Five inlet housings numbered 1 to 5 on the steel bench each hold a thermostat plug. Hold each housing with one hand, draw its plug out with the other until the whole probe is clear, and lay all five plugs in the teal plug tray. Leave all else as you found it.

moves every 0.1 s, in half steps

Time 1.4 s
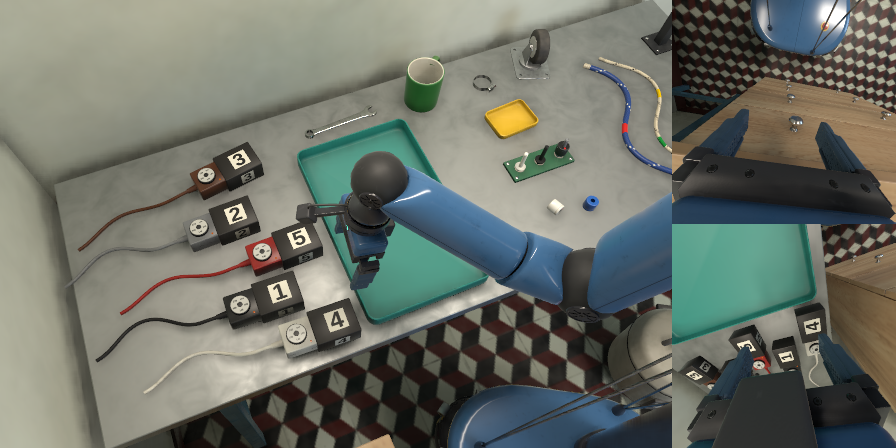C562 R503721352486599498524502403094e583685325 L543729249500600500537500407094e618684226

hold
R500500500502484501500
R500500500506460502500
R500498500510436501500
R500498500512416501500
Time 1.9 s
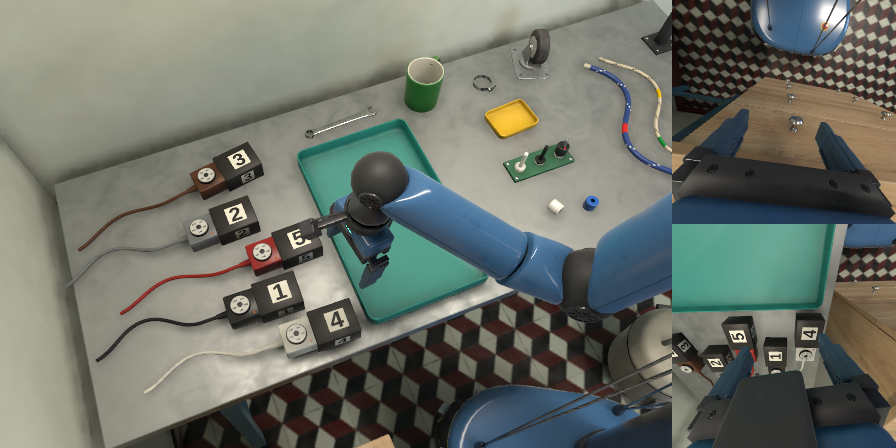C562 R503721352486599499557507418094e583685325 L543729249500600500537500407094e618684226

R500500500514406502500
R502500501514404502500
R500500500514402502500
R500500500514402502500
R500498500514402502500
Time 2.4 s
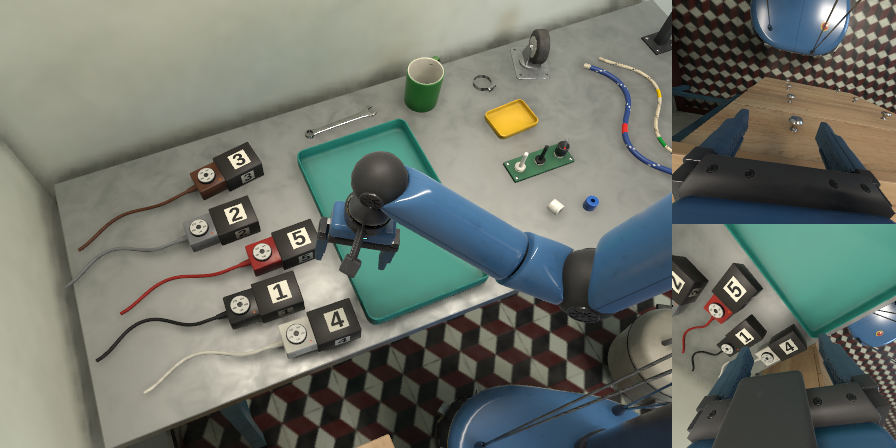C562 R503721352485599498599515499094e583685325 L543729249500600500537500407094e618684226

R500498500514404502500
R500500500515404500500
R502500501515402500500
R500500500512412501500
R500500500510430503488 L500498500500500500474
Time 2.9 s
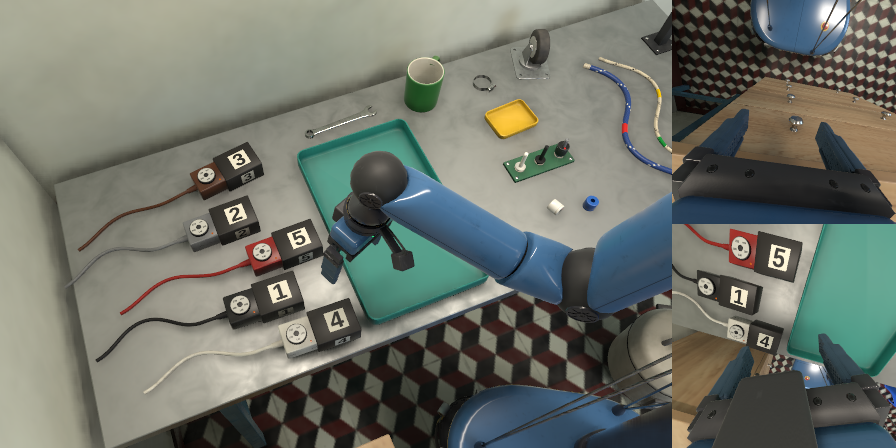C562 R503721352486599498563510577094e583685325 L543729249500600500537500407094e618684226

R496494505506454502500 L498494508502498501500
R489488516503476503500 L495488519506498502500
R477476533500484508500 L487476540510494501500
R465462553497480512500 L477462562516490502500
R455452566498474516500 L466450580522488504500
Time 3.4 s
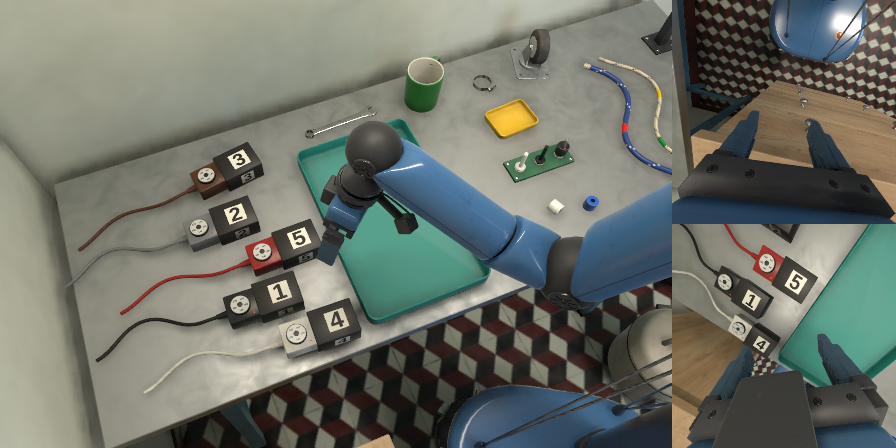C562 R497714361479598495540514591084e578684329 L539722260498599510542510410068e614683228

R449448573499472518500 L461446589526486503500
R448442577499472518500 L456444592526484503500
R447442579501472519500 L453446589526484503500
R447442579503472519500 L449446588528486503500
R448442577502472521500 L445446587529486502500
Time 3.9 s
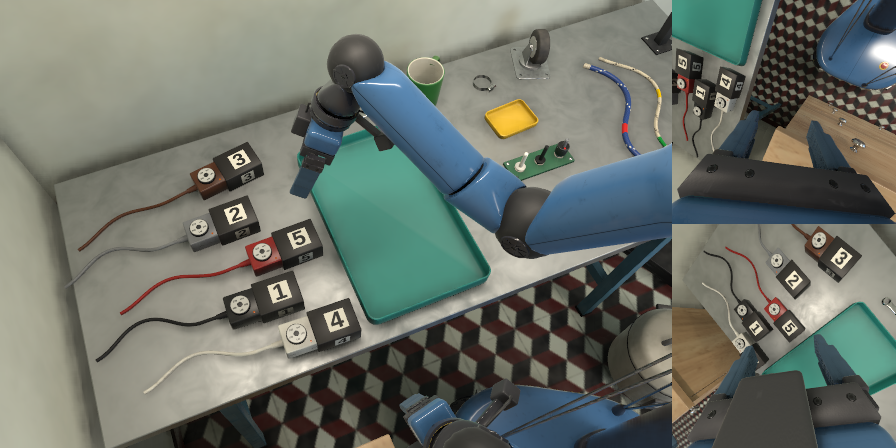C562 R482699383464592487511518598082e564676344 L526707285492594534554532422068e601678235

R448440577502472521500 L441448586529486502500
R448442577504474522500 L438450583528486503500
R448442577504474522500 L433450579528488503500
R448442577504474522500 L429452578529488502500
R448440577506476522500 L428454576529488502500
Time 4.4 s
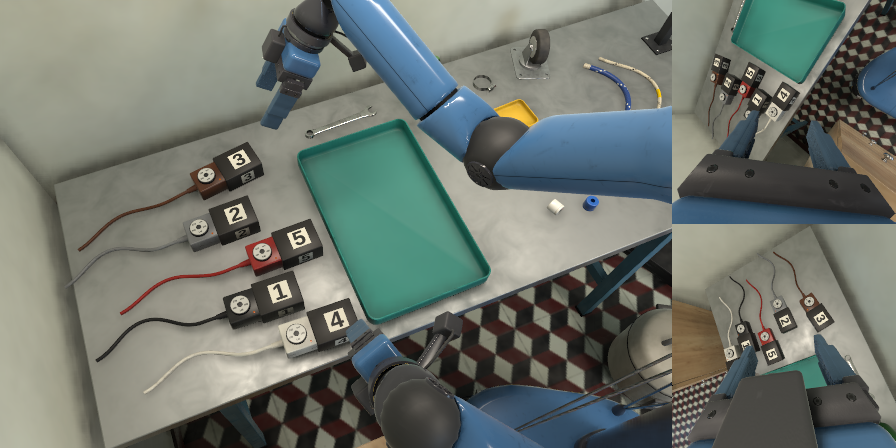C562 R468683405450584479482514597082e552661363 L508693308486582556562551440068e587668242

R448440577508476523500 L426454575528488503500
R451442574508478523500 L422456572528488503500
R454446568508480523500 L419458569529488502500
R464458555507484519500 L421462563527490501500
R476474535505490512500 L423464556524492502500
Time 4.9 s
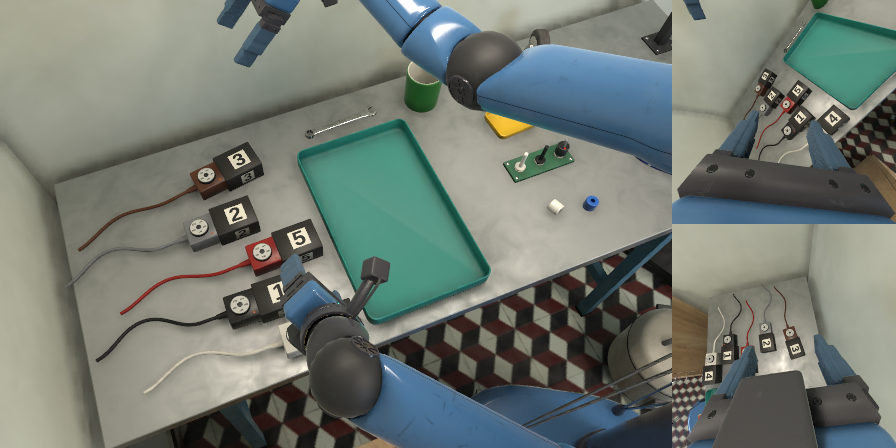C562 R456669423439575473462502592082e544640379 L486682328480565573567564461068e572651250

R489486518502496507500 L437472541520492503500
R496494505 L458482524512494501500
R501498498502500501500 L478492511506498502500
hold
hold
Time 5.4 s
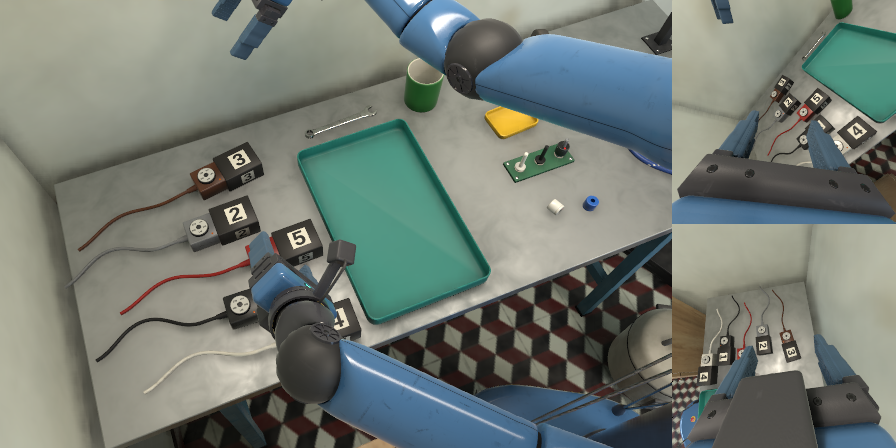C562 R455668424438574474461500592082e544636380 L478679333477559577567567469068e564637254

hold
hold
R500502500 L499500502
R500504500
R502506501e500506500 Le502510501
R502508499e499512502
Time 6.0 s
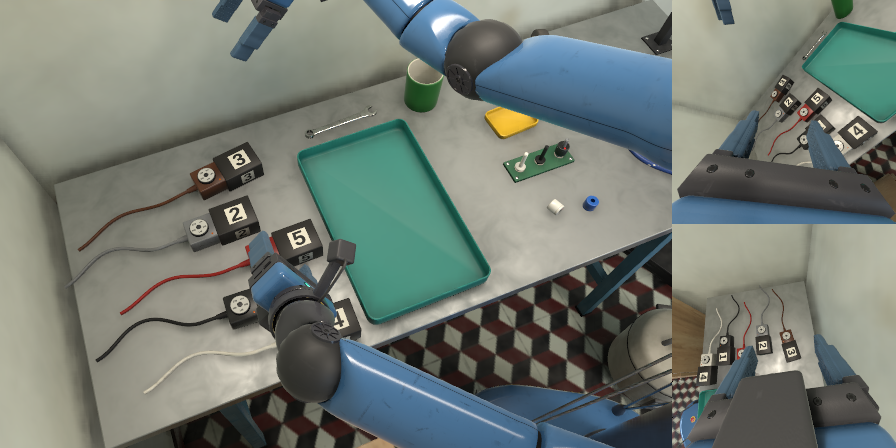C562 R455669424438574474461500592082e544637380 L478679333476559577567567469068e564638254

R501510498e500514500 Le502518499
R500514500e500514500 Le500518500
R500518500e499518502 Le502522499
R500520500e500520500 L500498500e500524500
R500524500e500524500 Le500526500
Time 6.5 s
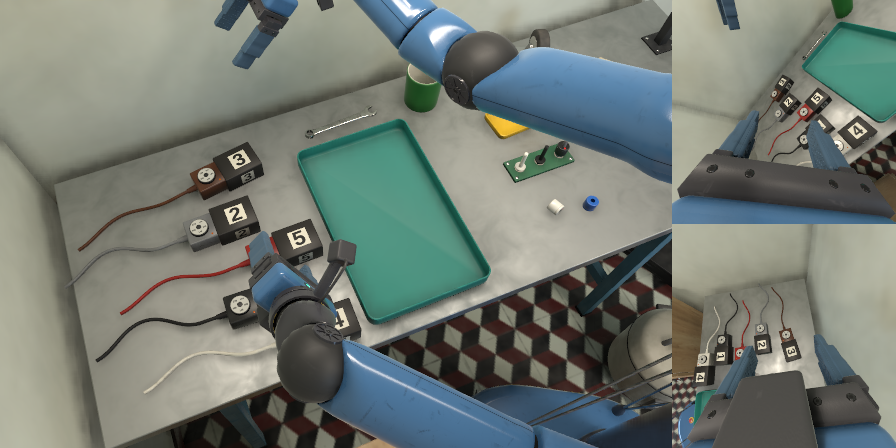C562 R455674424438574474461500592082e544642380 L478679333476559577567567469068e564643254

R500526500e500526500 Le500528500
R502528501e500530500 Le500530500
R502530499e500532500 Le498530499
R501534498e500534500 Le498530501
R500536500e500536500 L500496500e498530501
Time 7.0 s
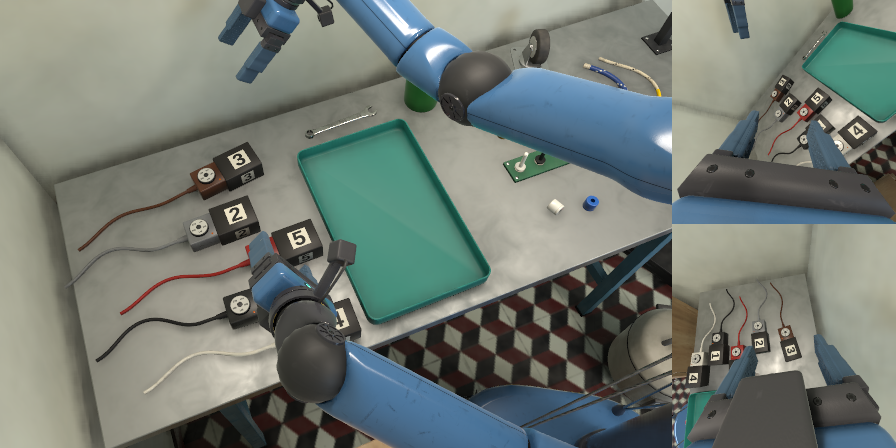C562 R455682424438574474461500592082e544651380 L478679333476559577567567469068e564651254

R500538500e500538500 Le498532501
R500538500e500540500 Le496532501
R500540500e500540500 Le495532503
R502540501e500542500 Le495530503
R502542499e500542500 Le493530502
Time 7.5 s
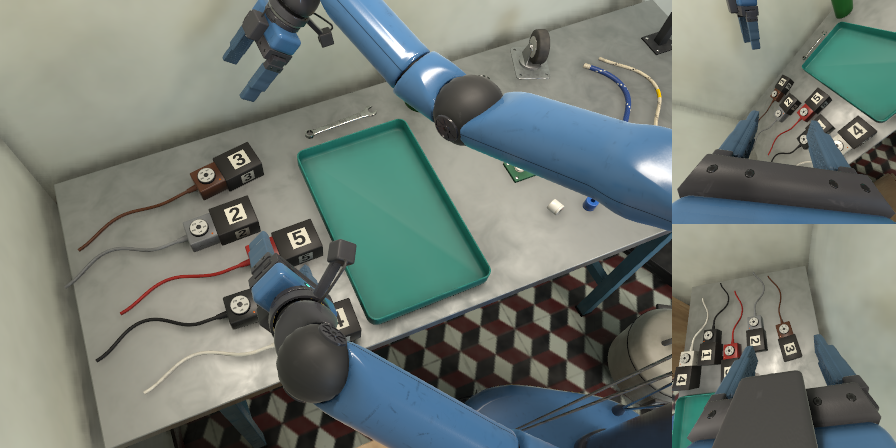C562 R455694424438574474461500592082e544662380 L478679333476559577567567469068e563660254

R501544498e500542500 Le495528503
R500544500e500540500 Le495526503
R500544500e500540500 Le493524502
R500544500e500542500 Le493524502
R500544500e500542500 Le493526502
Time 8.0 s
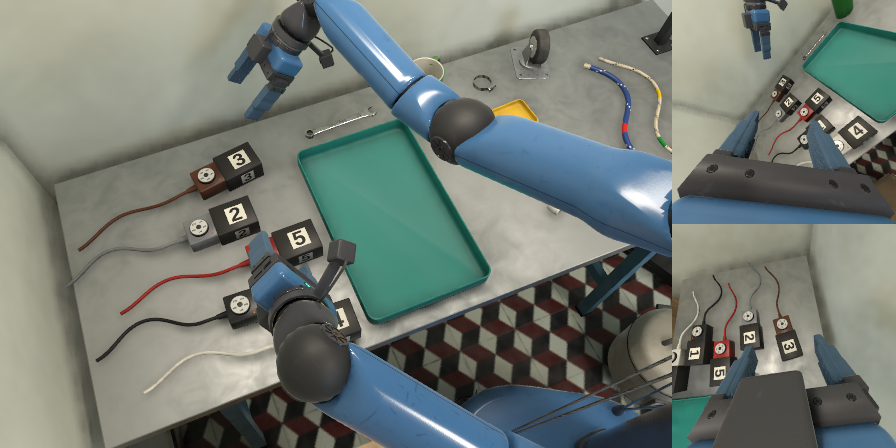C562 R455706424438574474461500592082e544674380 L478678333476559577567567469068e561667255

R502544501e500542500 Le493524502
R502542501e500542500 Le493522502
R501542498e500542500 Le493522504
R501540498e500540500 Le493520502
R500536500e500538500 Le493518502
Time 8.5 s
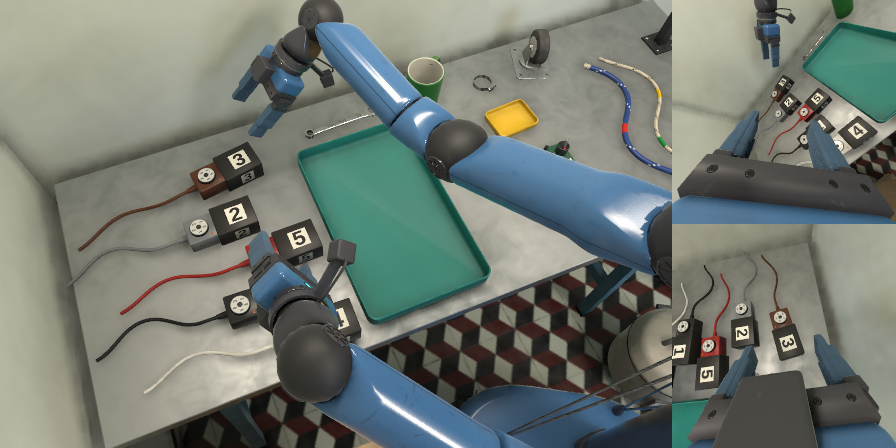C562 R455719424438574474460500592082e544685380 L478678333476559577567567469068e559673256

R500536500e499538502 Le493518504
R502536501e500540500 Le493518502
R502534501e500540500 Le495516505
R500532500e499538502 Le495516503
R501530498e498536501
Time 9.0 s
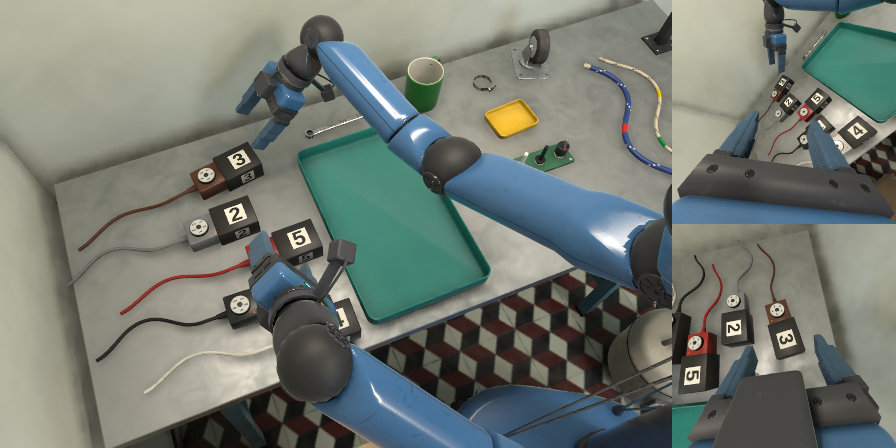C562 R455728424438574474461500592082e544696380 L478678333476559577567567469068e558678257

R501528498e500532500 L500500500e496514501
R500526500e500526500 Le498512501
R500524500e500522500 Le496508501
R502522501e500520500
R502518499e500518500
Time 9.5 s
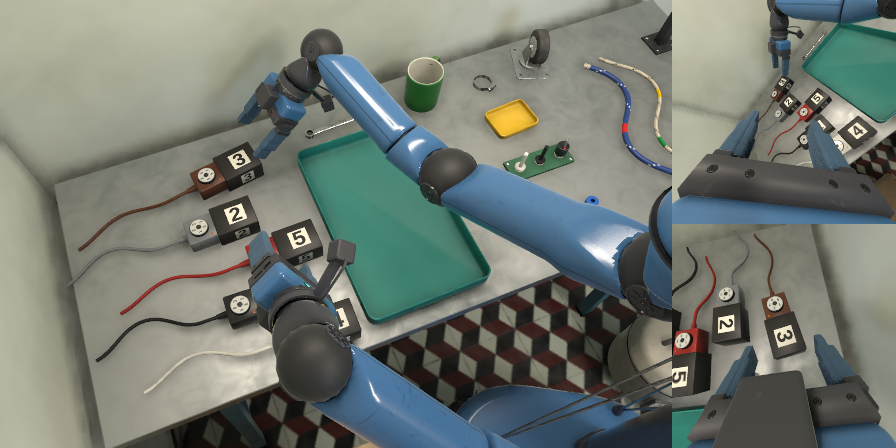C562 R455736424438574474461500592082e544704380 L478678333477559577567567469068e556680257

R501514498e500516500
R500512500e500512500 L502502499e500510500
R500508500e499508502
R500504500e500506500
L500500500
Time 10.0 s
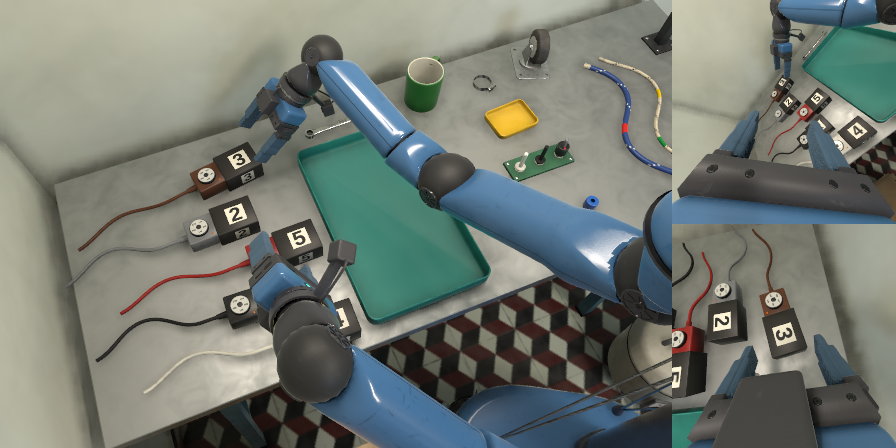C562 R455739424438574474461500592082e544707380 L478679333477559577567567469068e556681258

hold
hold
hold
R499508498
R493516496
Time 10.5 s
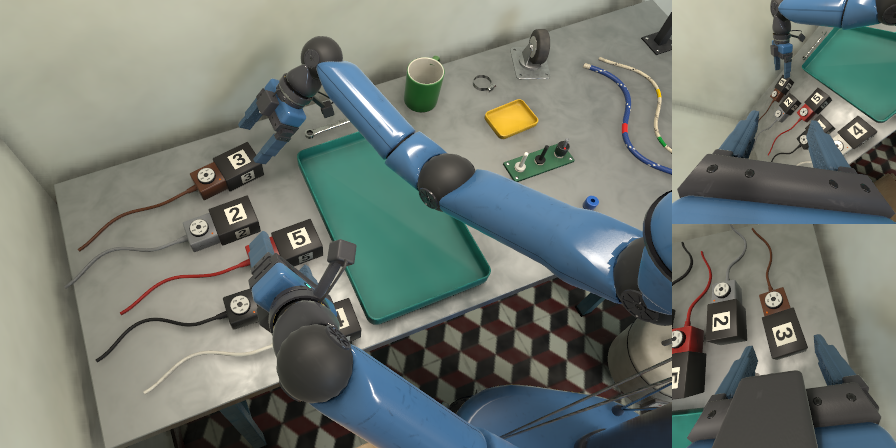C562 R454740424438574474461500592082e544707380 L478679333477559577567567469068e556681258

R486526492
R478534490
R474538489
R472532488
R480524490
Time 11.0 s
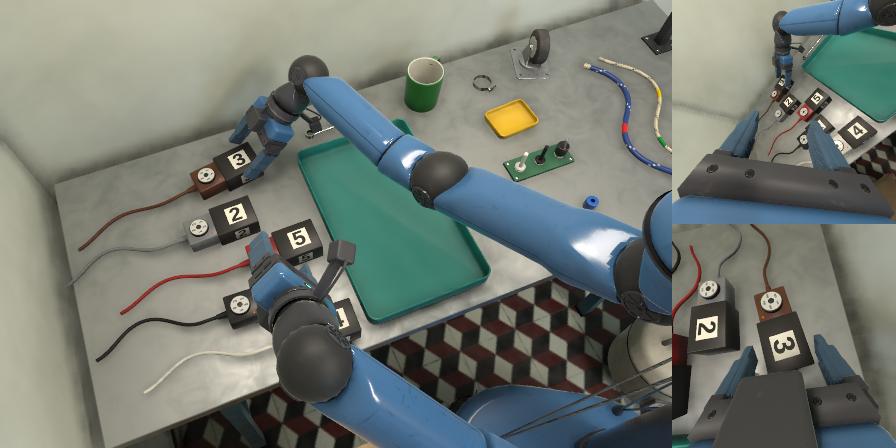C562 R448749421438574473460500592082e540704379 L478679333477559577567567469068e556681258

R487516494
hold
R499500498
hold
R500500500500500500460
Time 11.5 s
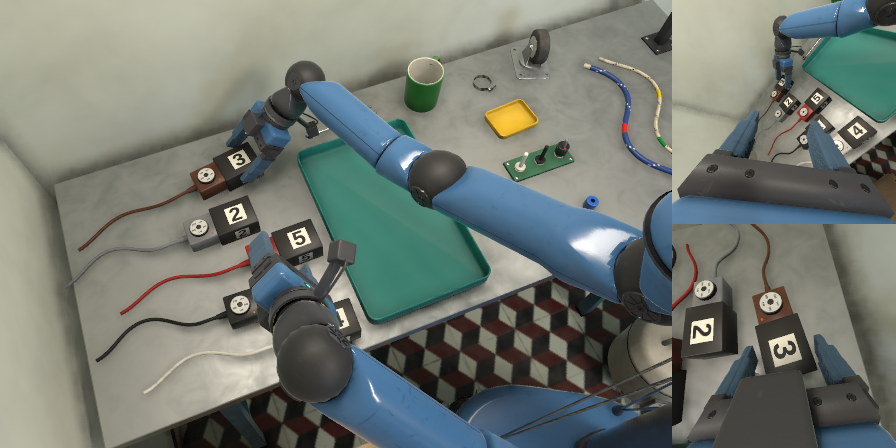C562 R447750420438574474461500592082e539703379 L478679333477559577567567469068e556681258

R500498500500500500460
R500498500500500500460
hold
hold
hold
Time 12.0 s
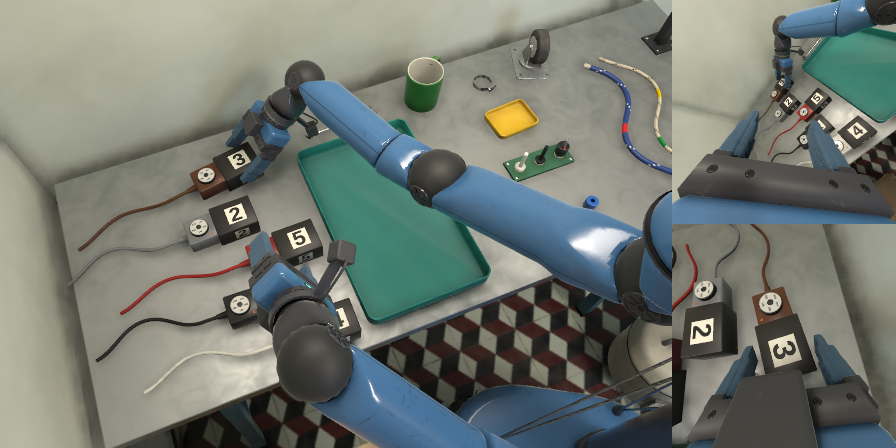C562 R447750420438574474461500592081e539702379 L478679333477559577567567469068e556681258

hold
R502500501500500500460
R502500501500500500490
R502500501500500500490
R502498499500500500490
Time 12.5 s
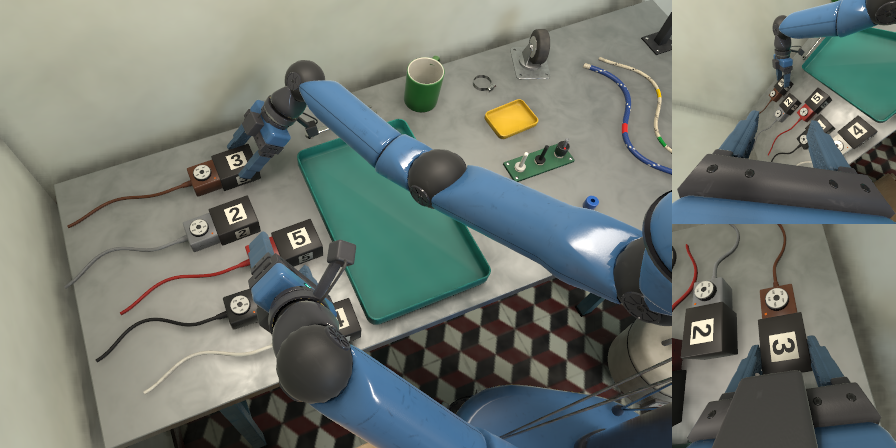C562 R447750420438574474461500592065e539702379 L478679333477559577567567469068e556681258

R500486500499500502500
R498470499496500505500
R498444499495500509500
R503428497496498514500
R511422482498492516500
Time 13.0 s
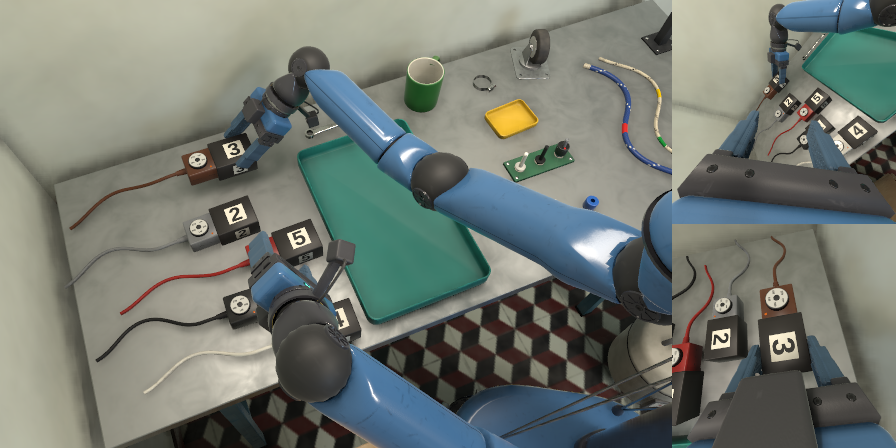C562 R447738420434569471459499591065e541704379 L478679333477559577567567469068e556681258

R523426463502484515500
R531434448506478516500
R535440439507474519500
R536444435507472519500
R536448435509472519500
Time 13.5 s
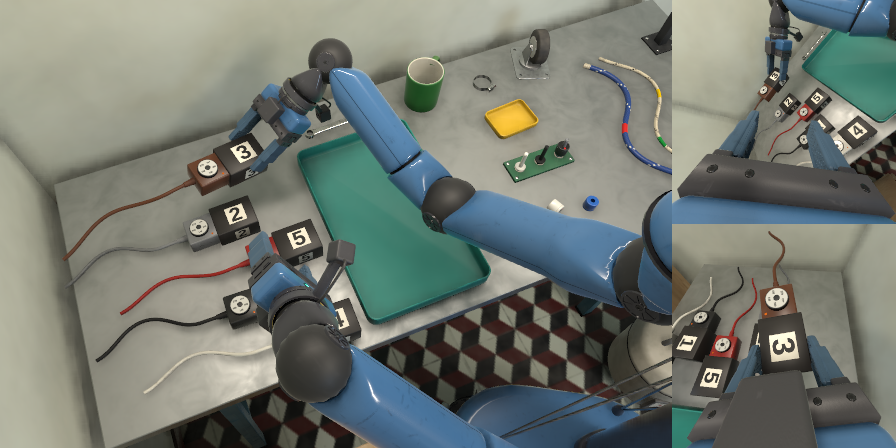C562 R455722404431561461442486580065e546717375 L478679333477559577567567469068e556681258

R538450436509474519500
R538450436509474519500
R536448435509474519500
R536448435509476521500
R538450436508476523500
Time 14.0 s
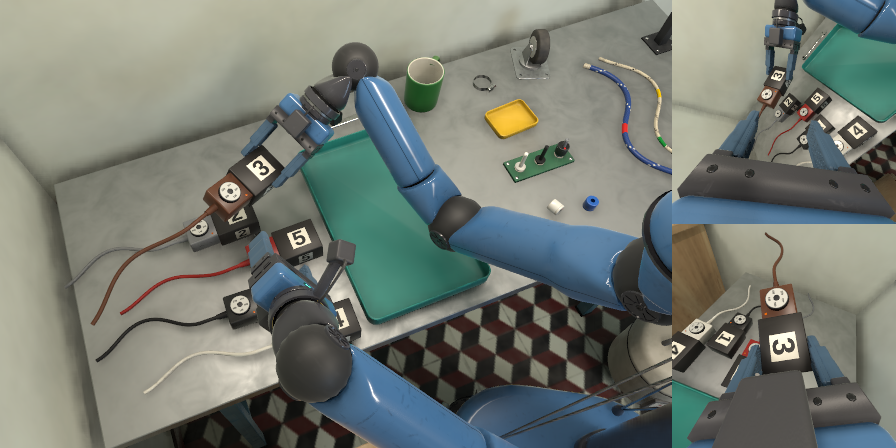C562 R466708387431554451429467562065e550724370 L478679333477559577567567469068e556681258

R538450436508476523500
R538448438510476524500
R536448437510478524500
R536448435508478525500
R538450438508478525500
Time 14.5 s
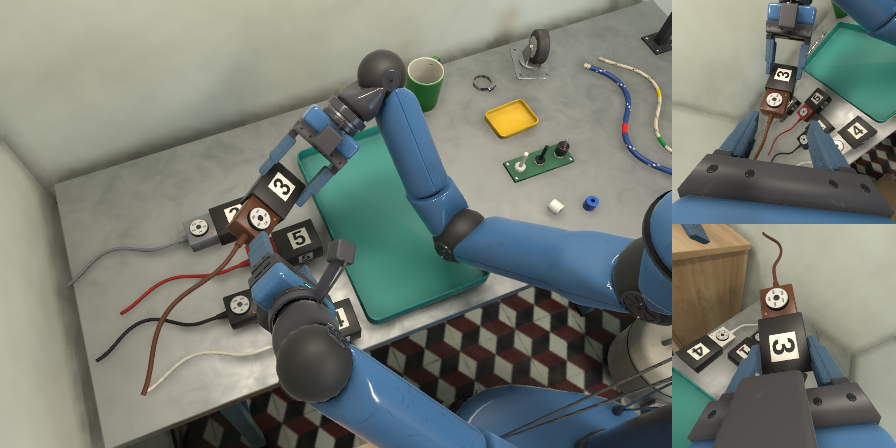C562 R476695369432544441428446542065e552729367 L478679333477559577567567469068e556681258

R535452441508480525500
R531456446506484522500
R523468461504488516500
R513480476501492511500
R505488489500496506500
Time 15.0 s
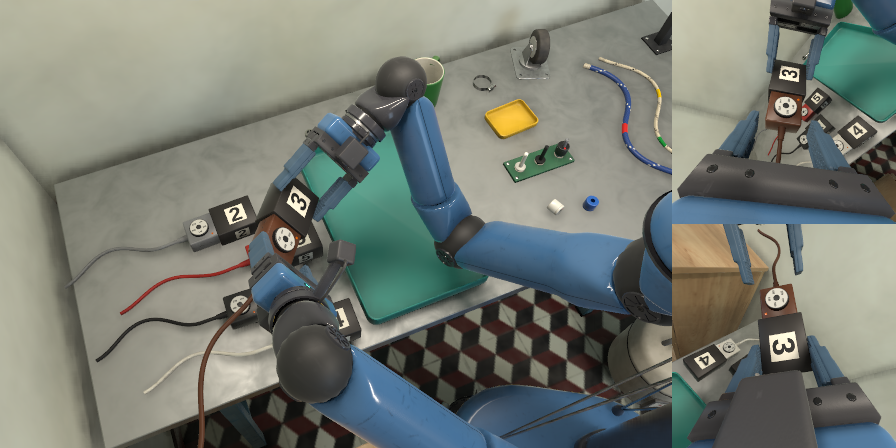C562 R482687359433538436432433531065e553731365 L478679333477559577567567469068e556681258

hold
hold
hold
R502498501498500501500
hold
hold
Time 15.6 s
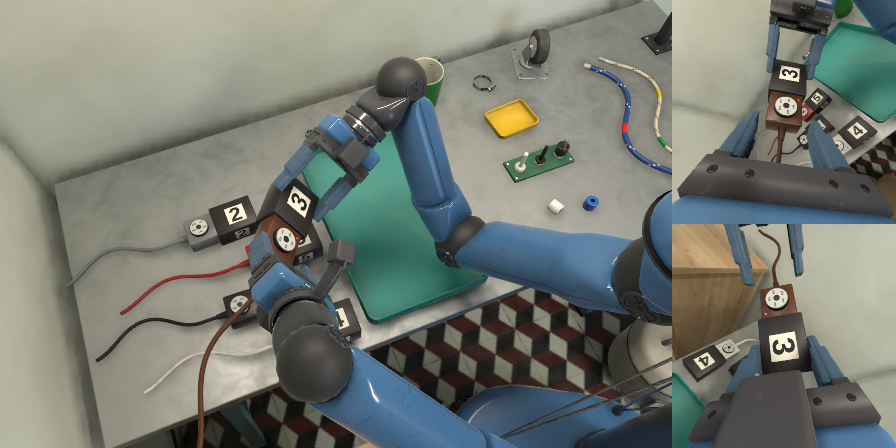C562 R482687359433537435433433531065e553731365 L478679333477559577567567469068e556681258

hold
L498504506
L497510512
L492516521
L489522526
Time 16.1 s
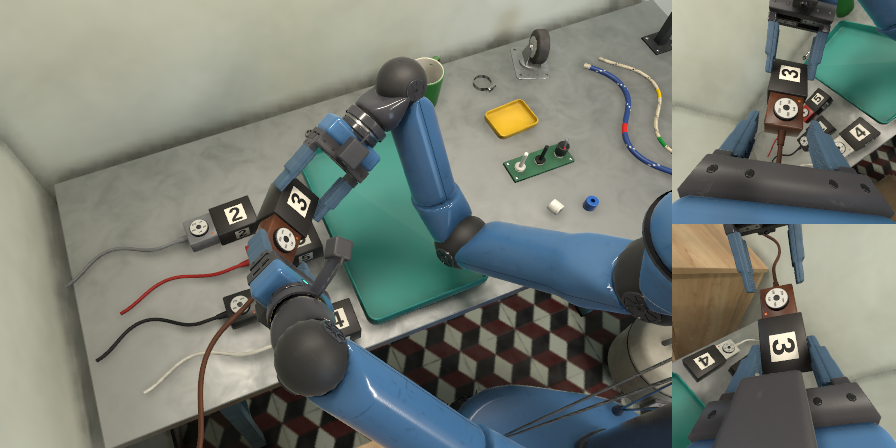C562 R482687359433537435433433531065e553731365 L477681336477559577567567469068e556679259

L491520525
L494512515
L498504506
hold
L502500501500498500460
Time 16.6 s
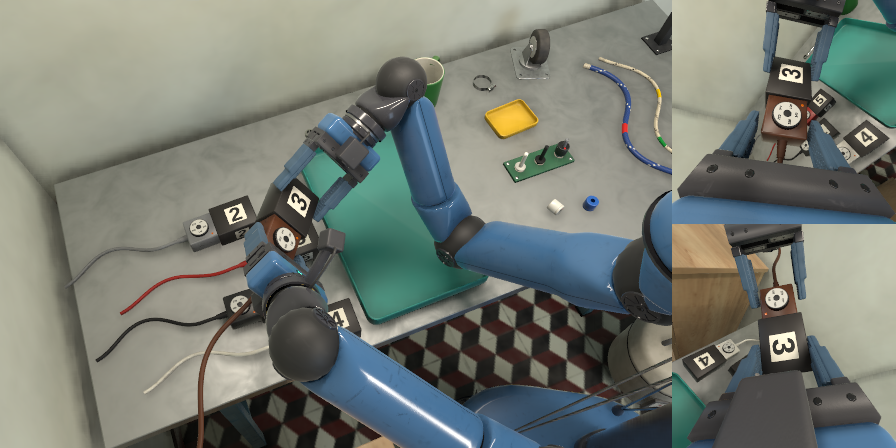C562 R482687359433537435433433531065e553731365 L475684339477559577567567469068e557676260

L500500500500500500460
L500500500500500500460
hold
L502498499500500500460
L502498499500500500490
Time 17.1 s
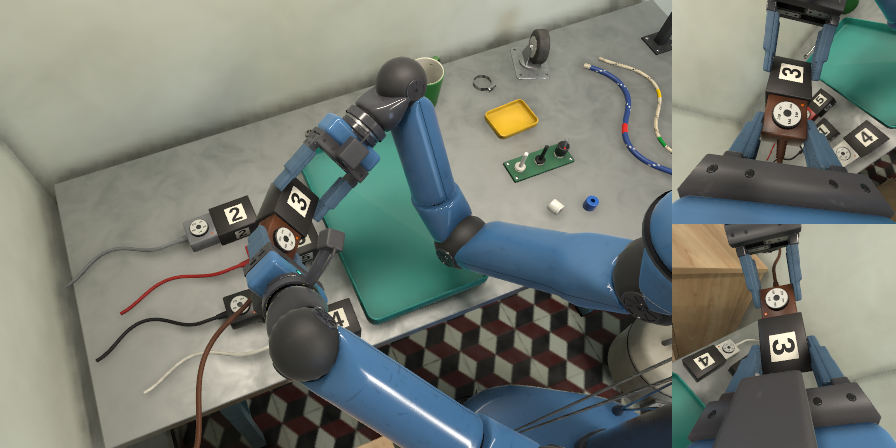C562 R482687359433537435433433531065e553731365 L475685339476559577567567469055e557676260

L502498499500500500490
L499496489500500500490
L498492479
L492490467
L489488456
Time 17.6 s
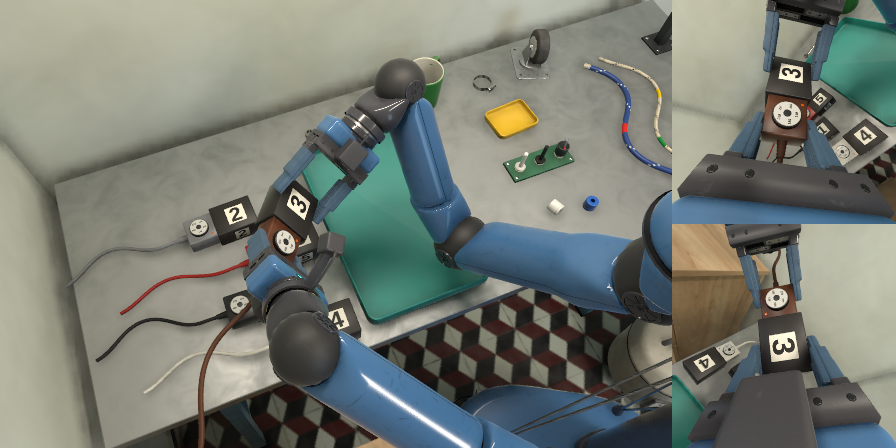C562 R482686357434536434432433530065e552731364 L475684338476559577567567469055e556678259

L487484442
L482480429
L479476416
L476476406
L480478422
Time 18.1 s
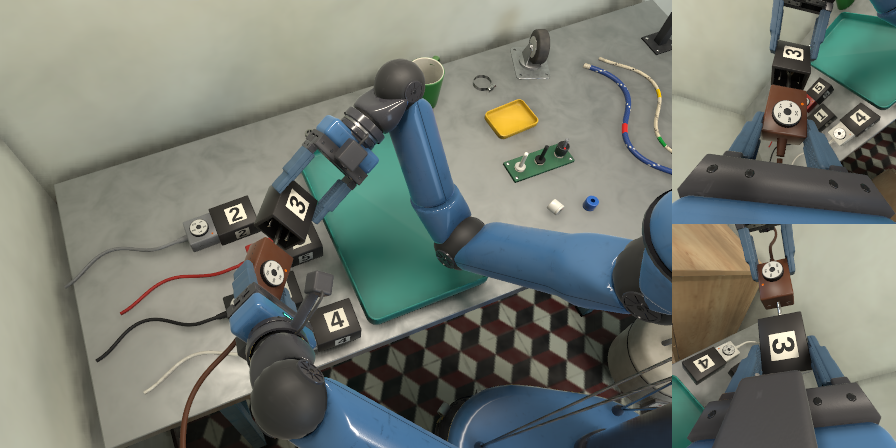C562 R482687358434537435433433531065e553731365 L471681322476559577567567469055e553680251

L494488461
L498494483
hold
hold
hold
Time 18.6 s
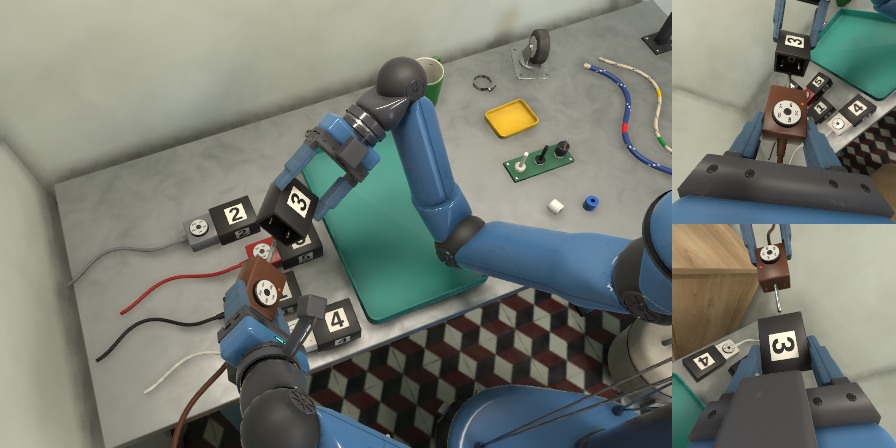C562 R482687359433537435433433531065e553731365 L470679317476559577567567469054e552680249

L501496498502500501500
hold
R499500504500502500500
R495506509499504496500
R490514522496506491500
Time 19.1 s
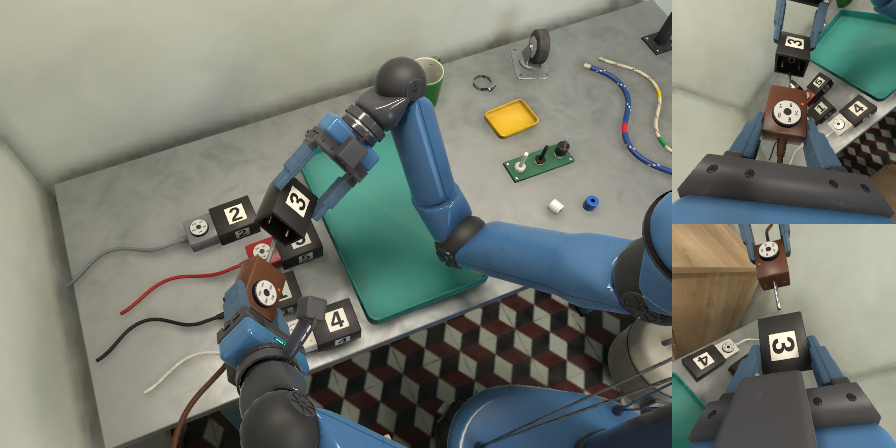C562 R482687360433538436432434532065e553731365 L470679317476559577567567470054e552680248

R482524536496510484500
R475536547493514479500
R471542554492516477500
R469542560492518475500
R469542560494520476500
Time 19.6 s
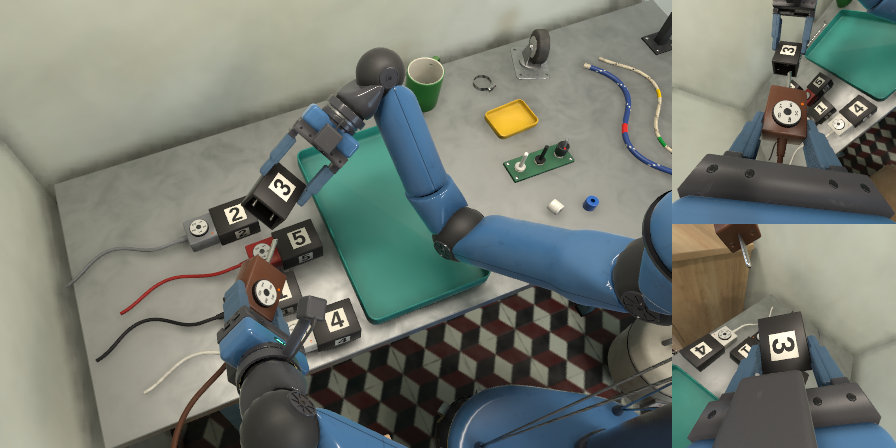C562 R474698373434547442425451545065e551728368 L470679317476559577567567470054e552680248

R469544560494520478500
R469542560494520478500
R469542560494522478500
R469542560493524479500
R469544560493524479500
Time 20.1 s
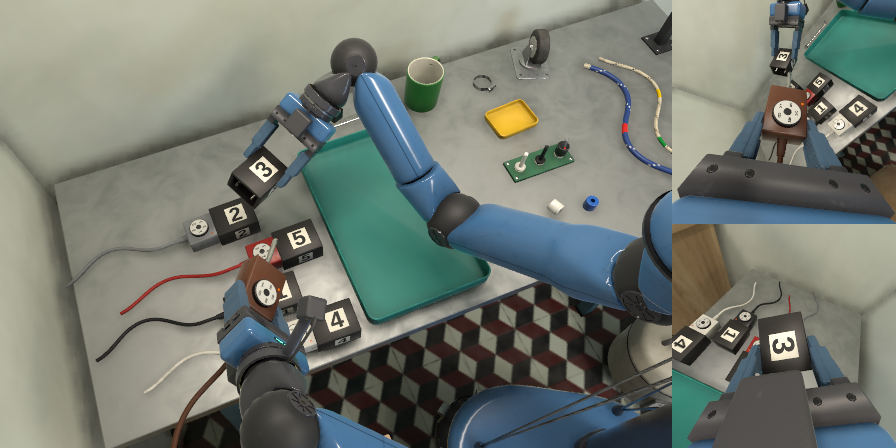C562 R465710389435558451427471562065e549723371 L470679317476559577567567470054e552680248

R469542560493524479500
R469542560495524482500
R469542562495526482500
R469542560495526482500
R469542560495526482500
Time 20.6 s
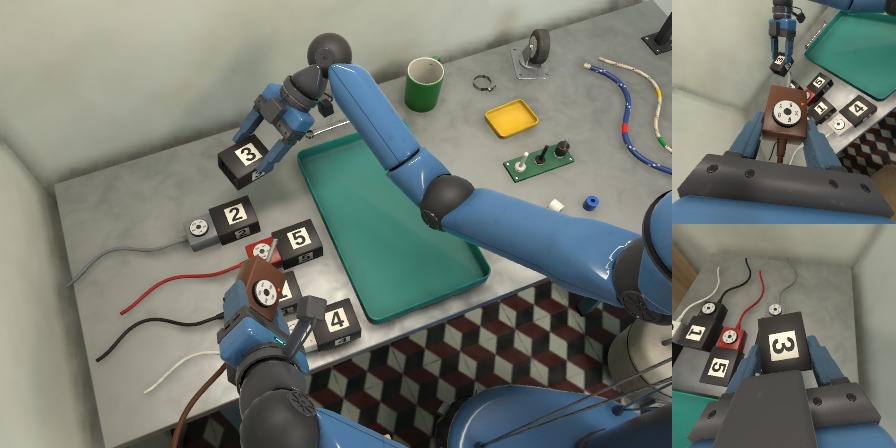C562 R456723406437567461439489579065e545714375 L470679317476559577567567470054e552680248

R469544560494526484500
R469548560495526486500
R476552551497524489500
R482556535498518491500
R490556520499510496500
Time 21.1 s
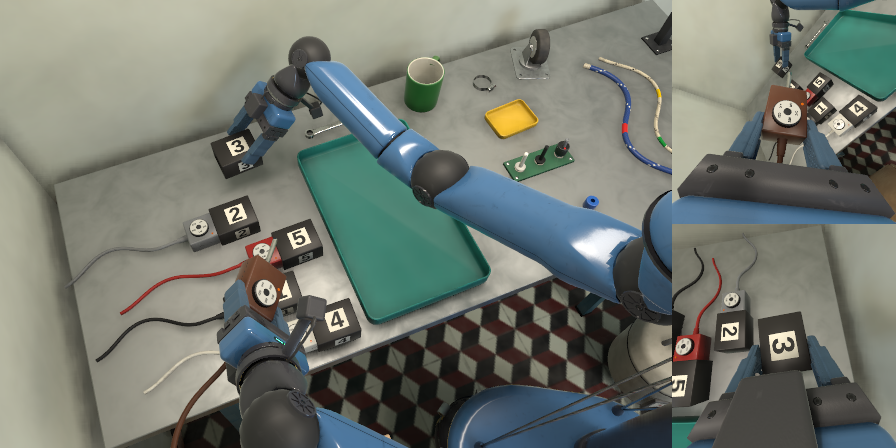C562 R449738420439574471457500590065e540703380 L470679317476559577567567470054e552680248

R495556509
R499548504
R502534501 L502498499
R502518501501500498512
R502506499
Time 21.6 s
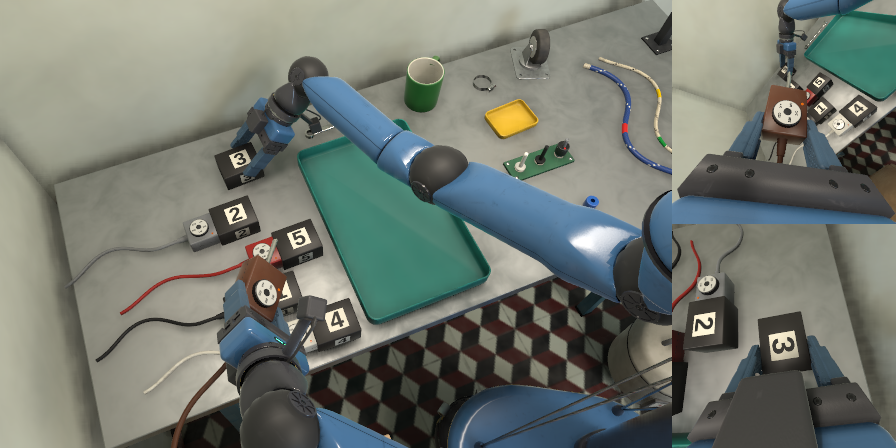C562 R448750421439574472458500591065e539700380 L470679317476559577567567469054e552680248

hold
hold
R500500500
hold
hold
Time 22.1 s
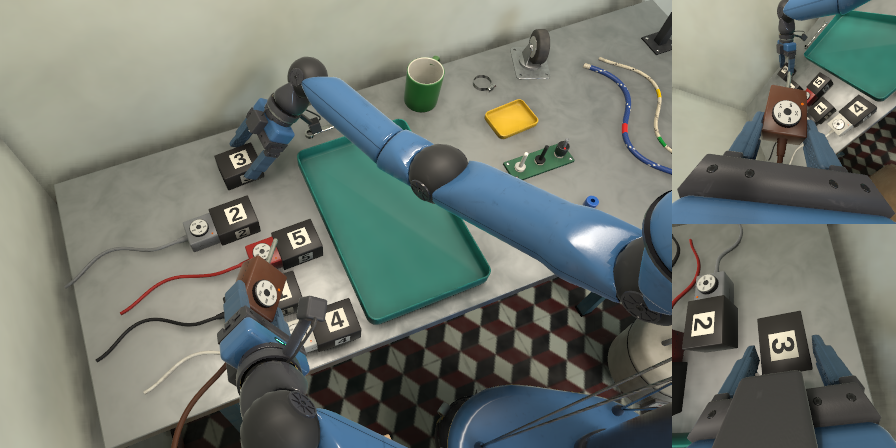C562 R449750421440575472458500591077e539700380 L470679317476559577567567470054e552680248

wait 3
R500496500
R500492500e502500499 L500500500e500498500
R502488501e502494499 Le502496501
R502484501e502486499 Le502496499
R500478500e501480498 Le502494499
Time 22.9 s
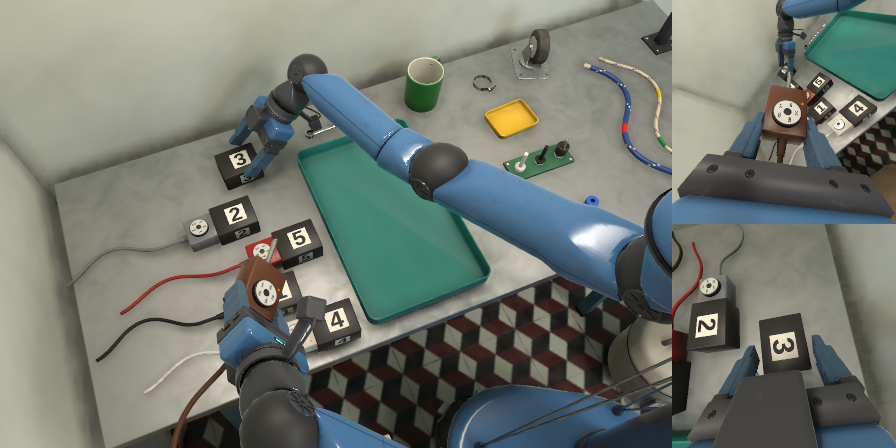C562 R449748421440575472458500591077e539699380 L470679317476559577567567469054e552679248

R501476498e501478498 Le504494499
R501472498e501474498 Le504492499
R500470500e502470499 Le504490499
R502466501e502470499 Le504490499
R502462501e502470499 Le505490497
